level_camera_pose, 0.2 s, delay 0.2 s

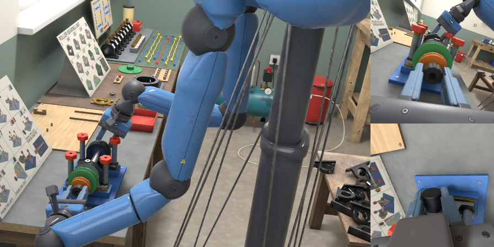R -205 756 1440, -42 91 3, 90 42 -7, 31. L -230 759 1160, 8 0 100, 99 -12 -8, 33. Base. Camera 832, 4 41 91, 100 -9 0
R449689610458591503590542493031 L442690540508500600599488492033 B500500500

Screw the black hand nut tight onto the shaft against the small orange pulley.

R449689610458591503590542493000 L442690540508500600568573494028
